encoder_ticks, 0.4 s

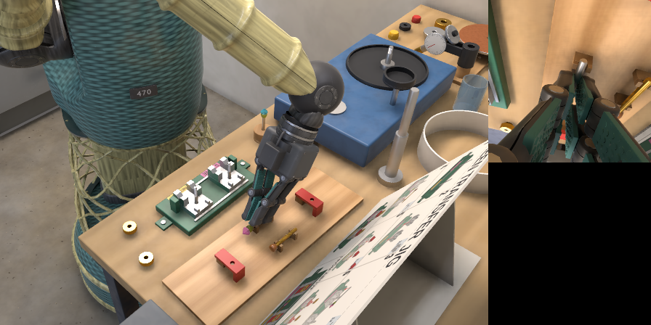R joints 139 -6 51 105 122 73 148, 611 116 46, 20 -46 -87, 91 41 0, 5. Torso joints 396. Camera 1137 -105 697, -68 25 -68, 34 94 1
3632,1974,2629,3241,3441,2882,3732,5,396

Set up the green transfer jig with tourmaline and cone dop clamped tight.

3649,1985,2641,3237,3455,2902,3716,0,396
